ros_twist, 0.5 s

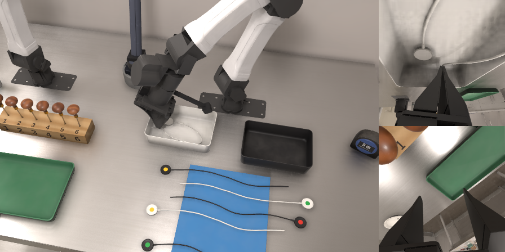R 341 -314 116, 36 17 -92, 38 87 31, 75. L 192 112 29, 16 -43 -89, 99 4 16, 2. Camera 748 304 814, -58 -11 -81, -18 98 -1

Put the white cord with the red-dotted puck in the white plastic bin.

right_twist: {linear: {x: 0.000, y: 0.000, z: 0.000}, angular: {x: 0.00, y: 0.00, z: 0.00}}
right_gripper: {position: 0.075}
left_twist: {linear: {x: 0.019, y: 0.012, z: -0.005}, angular: {x: 0.00, y: -0.03, z: 0.04}}
left_gripper: {position: 0.002}
